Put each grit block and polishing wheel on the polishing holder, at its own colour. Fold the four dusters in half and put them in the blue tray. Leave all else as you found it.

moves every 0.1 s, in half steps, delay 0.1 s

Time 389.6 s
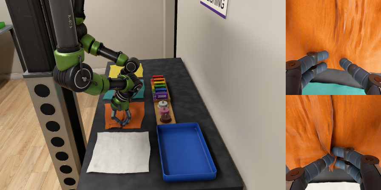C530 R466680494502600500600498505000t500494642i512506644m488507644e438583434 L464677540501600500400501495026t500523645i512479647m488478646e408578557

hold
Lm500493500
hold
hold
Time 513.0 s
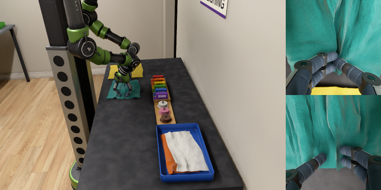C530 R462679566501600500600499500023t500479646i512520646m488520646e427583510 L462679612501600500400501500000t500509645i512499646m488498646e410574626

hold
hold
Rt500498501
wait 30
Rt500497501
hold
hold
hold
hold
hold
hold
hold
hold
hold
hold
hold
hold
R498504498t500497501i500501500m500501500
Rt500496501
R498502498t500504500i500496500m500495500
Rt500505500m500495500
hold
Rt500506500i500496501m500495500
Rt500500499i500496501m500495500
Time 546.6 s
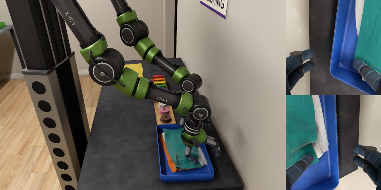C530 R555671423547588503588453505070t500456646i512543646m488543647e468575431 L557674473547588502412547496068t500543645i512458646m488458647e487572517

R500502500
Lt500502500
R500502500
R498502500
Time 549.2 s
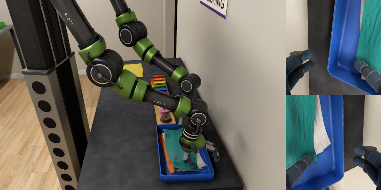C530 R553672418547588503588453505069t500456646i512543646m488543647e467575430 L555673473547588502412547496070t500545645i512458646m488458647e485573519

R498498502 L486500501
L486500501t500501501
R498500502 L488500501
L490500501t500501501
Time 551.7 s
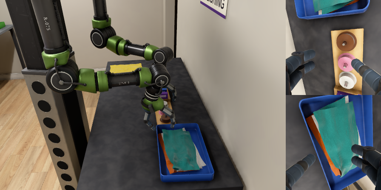C530 R512654455534594494593466486064t500459645i512540646m488540647e427583435 L520653506534594495407534514063t500541645i512461646m488460647e443583549

R422504581503512510500 L441502570503510510500
R424506583503510510500 L439506570503512510500
R422510581503510510500 L441508570503512510500
R424512581503510510500 L439512570503512510500
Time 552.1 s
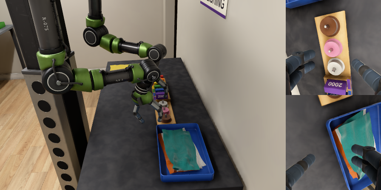C530 R499655469528596493594471479064t500459645i512540646m488540647e423583433 L510654518528596494406528521063t500541645i512461646m488460647e433581552

R424514581503512510500 L441514570503510510500
R424518581505512510500 L441518568503510510500
R424522579505512512500 L443522566505512510500
R426526579505512512500 L441528566505512512500
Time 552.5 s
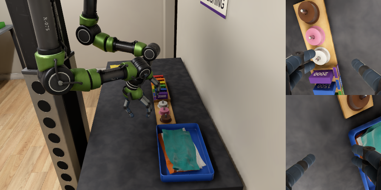C530 R487658483522597493593477473064t500459645i512540646m488540647e423583431 L500657529521597493406522527063t500541645i512461646m488460647e425579552

R430528577505512512500 L443532564505512512500
R435528571505510512500 L448530558505510512500
R443524562505508510500 L456526551503508510500
R454520549505506508500 L463520539503508508500
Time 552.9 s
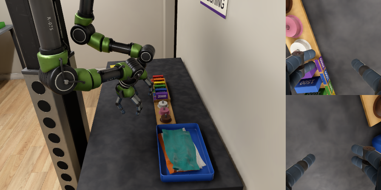C530 R476663495515599494593484466064t500459645i512540646m488540647e426583432 L491662539514599494407515534063t500541645i512461646m488460647e419577549

R465514536504506506500 L472516528
R480508521504504504500 L483510517
R491504509 L491504507502502502500
hold
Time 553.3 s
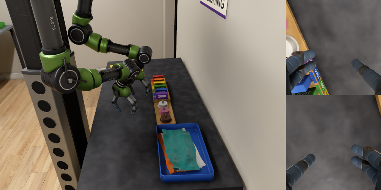C530 R471665500512599495592487464064t500459645i512540646m488540647e427583433 L488665543512599495408513536063t500541645i512461646m488460647e417577548

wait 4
L500500498
hold
hold
hold
B500502501
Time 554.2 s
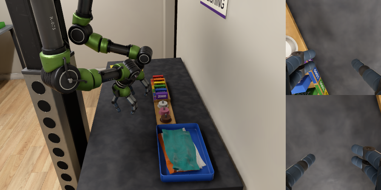C530 R471665500512599495592487464064t500459645i512540646m488540647e427583433 L488665543511599495408512536063t500541645i512461646m488460647e418577548

B500507504
B500514507
B499523512
B499531516
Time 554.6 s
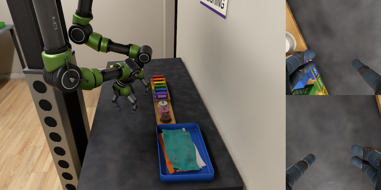C530 R472665503512599496593487465064t500459645i512540646m488540647e428583436 L488664547511599496407512535063t500541645i512461646m488460647e418577550

B499538520
B499544522
B498549526
B497554528
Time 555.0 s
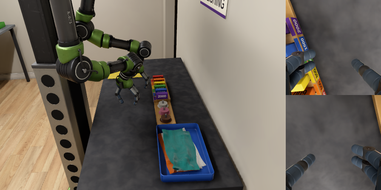C530 R474665527512599497595487472064t500459645i512540646m488540647e436583457 L487665572511599496405512528063t500541645i512461646m488460647e416577571

B497558531
B497562532
B497564534
B497566535
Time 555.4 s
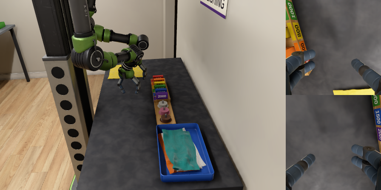C530 R474665558512599498597487481064t500459645i512540646m488540647e442583485 L482665604512599497403512519063t500541645i512461646m488460647e412577596

L500500502 B497567535
B496566534
B496565534
B497562533
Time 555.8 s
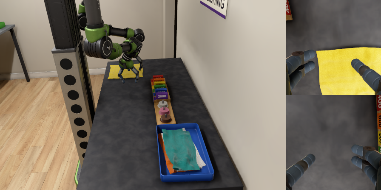C530 R470665592513599499599487491064t500459645i512540646m488540647e447583515 L474665638512599498401512509063t500541645i512461646m488460647e405577623

B498559531
B498555529
B498550526
B498544523
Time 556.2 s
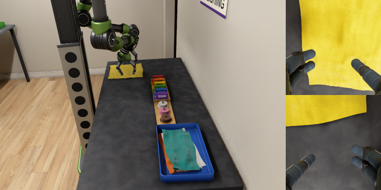C530 R465665620513599500599487500064t500459645i512540646m488540647e448583541 L465665666512599499401512500063t500541645i512461646m488460647e398577645

B498538520
B499531517
B499524512
B500516508
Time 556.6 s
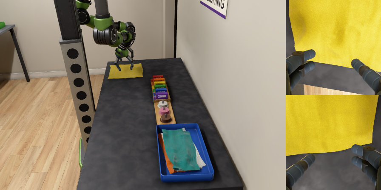C530 R460665635513599500599487505064t500459645i512540646m488540647e447583556 L458665682512599500401512495063t500541645i512461646m488460647e392577657

B500508504
hold
hold
hold
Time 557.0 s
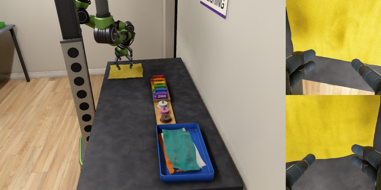C530 R460665637513599501599487506064t500459645i512540646m488540647e447583558 L457665684512599500401512495063t500541645i512461646m488460647e391577659

hold
L498500502
hold
hold
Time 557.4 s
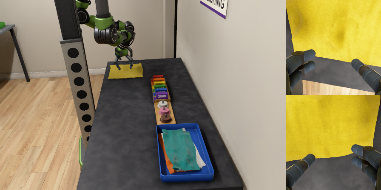C530 R460665637513599501599487506064t500459645i512540646m488540647e447583558 L457665684512599500401512495063t500541645i512461646m488460647e391577659

hold
hold
R498514496500500504500t500499500i500501500m500501500 L498514498500500504500t500501500i500498500m500499500
R498530498499500510500 L496530498499500508500
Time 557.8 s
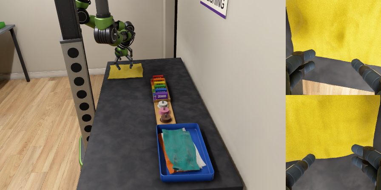C530 R459665637512599501599488506064t500459645i512540646m488540647e447583558 L457665684512599500401512495063t500541645i512460646m488460647e391577659

R496542498499500514500 L496542498499498512500
R498544498499500514500m500501500 L496544498499498514500t500501500
R496544498499498514500 L496546498501498514500
R498544498499498512500 L498544498501500512500
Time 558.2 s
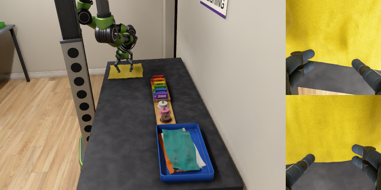C530 R459672637505600500600495506065t500458645i512540646m488541647e449583562 L456672683504600500400504494065t500542645i512459646m488459647e397579661

R498540496 L498538498
R498532498 L498530498500500504500
R498518498 L498518498
hold
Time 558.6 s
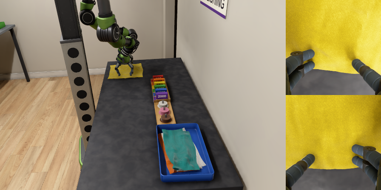C530 R459678637501600500600499507065t500458645i512540646m488541647e450583565 L456678683501600500400501494066t500542645i512459646m488459647e400580663

hold
hold
L498500500
R498504500 L498504500
R498508500 L496508500
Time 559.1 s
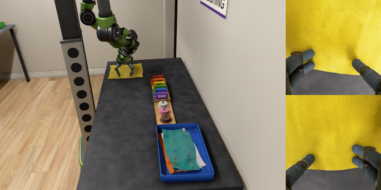C530 R459678637501600500600499507065t500458645i512540646m488541647e450583566 L456678683501600500400501494066t500542645i512459646m488459647e401580663

R498512500 L498510500
R500510500 L498510500
R500510498502502500500 L498510500
hold
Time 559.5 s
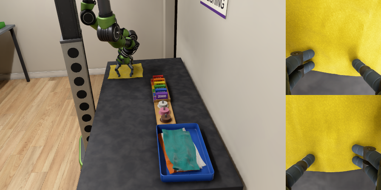C530 R459680637501600500600499506065t500458645i512540646m488541646e450583567 L456680683501600500400501494066t500542645i512459646m488459646e401580663

R500508498 L498506500
R500506500500500500500t500504501i500496501m500496501 Lt500496500i500504500m500504500
R500504500t500512500i500488500m500488500 Lt500488500i500512500m500512500
hold
Rt500500501i500488500m500488500 L498504500t500500501i500512500m500503500
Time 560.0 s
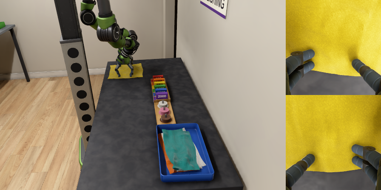C530 R459679637501600501600499507060t500461645i512537647m488538647e450583567 L455679683501600500400501494061t500540645i512462646m488460646e401580663

Rt500496500i500488500m500501500 Li500512500m500498500
Rt500501500i500495500m500499500 Li500512500
R498504498t500514497i500493498m500491498 Lt500494499i500502499m500504500
Rt500526493i500486495m500482496 Lt500481496i500510497m500514498
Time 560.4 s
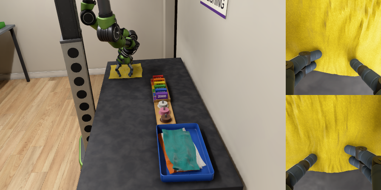C530 R459679637501600501600499506051t500462645i512527647m488534647e450583566 L456679683501600500400501494055t500539646i512473647m488462646e401580663

Rt500533489i500479493m500475494 Lt500470492i500518494m500523496
Rt500526491i500480494m500477494 Lt500469490i500521493m500527494
R498502500t500517494i500484495m500482495 L496502498t500477491i500519494m500525494
Rt500510498i500488497m500487497 Lt500485495i500515496m500518495
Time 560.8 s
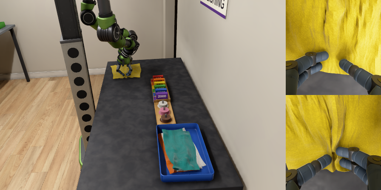C530 R459680637501600500600499506000t500495636i512507640m488512641e450583566 L455680683501600500400501494007t500510638i512490641m488482643e401581663

R498504500t500504501i500493499m500493499 L500500498t500513509i500489506m500495505
R500506498t500500503i500496501m500498501 L500502498
R500500500t500498503i500498501m500500501 L498500500t500516508i500485506m500488506
Rt500499503i500497501m500499502 Lt500509503
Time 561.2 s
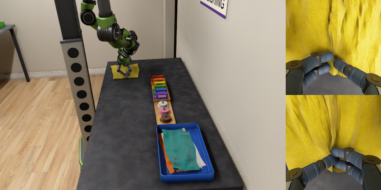C530 R459680637501600501600499506000t500496638i512505642m488507642e450583567 L455680683501600500400501494010t500514643i512487644m488487644e401580663

R498500500t500500502i500496500m500498501 L498500500t500509503i500493502m500492503
Rt500501501 Lt500509503i500494502
Rt500503500i500494499m500496500 Li500494502m500493503
Rt500500501i500496499m500498500 Lt500508502m500493502
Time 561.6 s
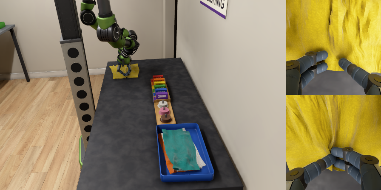C530 R459680637501600501600499506000t500496640i512505644m488507643e450583566 L456679683501600500400501494020t500519645i512481646m488482646e401580663

Rt500498502i500498500m500500501
Rt500496503i500500501m500502501
Rt500501500i500496499m500498499 Lt500507502i500496501m500493501
Rt500510495i500488495m500491496 L498496500m500493501
R498502500t500518489i500482491m500484492 L496490500t500513501i500490500m500487500
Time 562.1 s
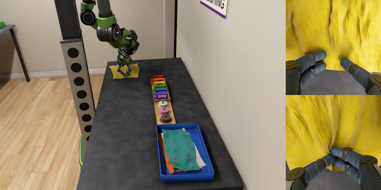C530 R459679637501600501600499506000t500495641i512504644m488507644e450583566 L456679683501600500400501494027t500522646i512478647m488478647e401580663

Rt500518489 L494486498t500522499i500484499m500479499
Ri500482491 L490484497500498500500t500522498i500482499m500482499
Rt500515491 L488486497500496500500t500512498i500487499m500489499
L484490497500494500500t500502500
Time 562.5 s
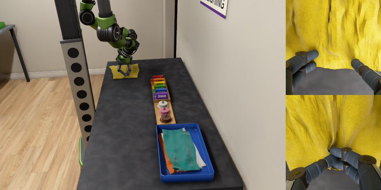C530 R459679637501600501600499506000t500498640i512503644m488504643e450583566 L454677683501600500400501493067t500545645i512462647m488459647e399580662

L480494497500494498500
L478498496500494498500i500499500
L478502496500494500500t500499500m500501500
L482504497
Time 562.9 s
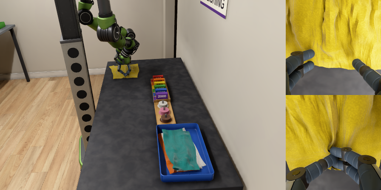C530 R459679637501600501600499506000t500498640i512503644m488504643e450583566 L451676683501600500401501489067t500542646i512459646m488458646e396579660

L484506497500496500500
L488508497
L492508497
L496508500
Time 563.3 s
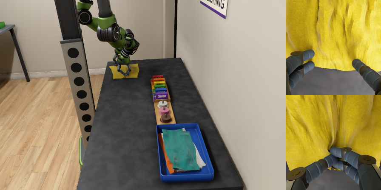C530 R459679637501600501600499506000t500498640i512503644m488504643e450583566 L449678682501600500401501488066t500542646i512459646m488459646e396579660

L498506500
L500506500
hold
hold
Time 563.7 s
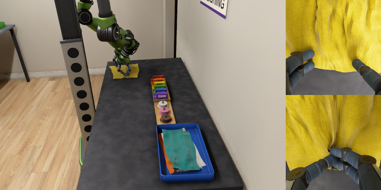C530 R459679637501600501600499506000t500498640i512503644m488504643e450583566 L449679682501600500401501488066t500542646i512459646m488459646e396579660

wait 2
L504502500
L510504501
L510508501
L506510500
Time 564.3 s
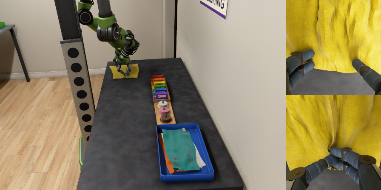C530 R459679637501600501600499506000t500498640i512503644m488504643e450583566 L450679682501600500401501488066t500543646i512459646m488459646e397579661

L502512498500500498500
hold
L500508498t500498500
Lm500498501
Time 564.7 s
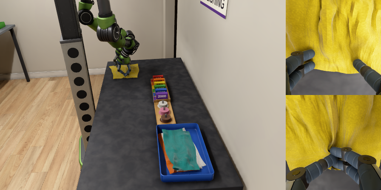C530 R459679637501600501600499506000t500498640i512503644m488504643e450583566 L451680682501600500401501488067t500544645i512460646m488460646e398579661

L500506500
Lt500496501i500502501m500502501
Lt500488500i500511500m500511500
L500504498i500512500m500512500
Lt500499500i500512500m500512500
L500506500t500502500i500512500m500512500
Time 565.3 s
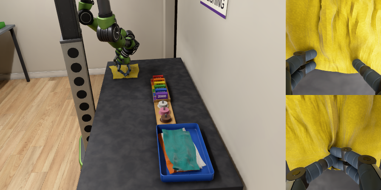C530 R459679637501600501600499506000t500498640i512503644m488504643e450583566 L451679682501600500401501488056t500540645i512468647m488465647e397579661

Li500511500m500512500
Li500506500m500512500
Li500506499m500500499
Lt500489499i500506498m500508498
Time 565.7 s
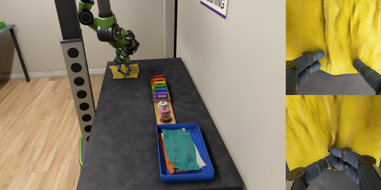C530 R459679637501600501600499506000t500498640i512503644m488504643e450583566 L452679682502600500401502488052t500544645i512477647m488471648e397579661

Lt500477496i500514495m500517495
Lt500467492i500520492m500526492
Lt500469491i500519492m500524492
Lt500478492i500517494m500519494
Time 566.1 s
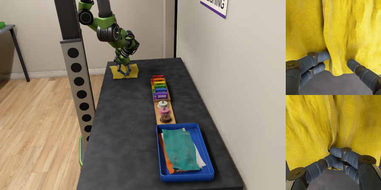C530 R459679637501600501600499506000t500498640i512503644m488504643e450583566 L451680682502600500401502488012t500520641i512493641m488488642e398579661

R498504498 Lt500488496i500512497m500512497
Lt500495500i500509500m500507500
Lt500498502i500505501m500504501
Lt500501503i500503502m500501502
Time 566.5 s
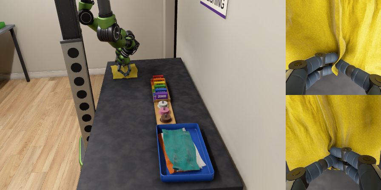C530 R459679637501600501600499506000t500498640i512503644m488504643e450583566 L451680682502600500401502488000t500513640i512499641m488496641e397579661

Lt500502503i500501502m500499502
Lt500503502i500500501m500498502
Lt500503501i500499501m500498502
Lt500503501i500499501m500498502
Lt500504502i500498502
hold
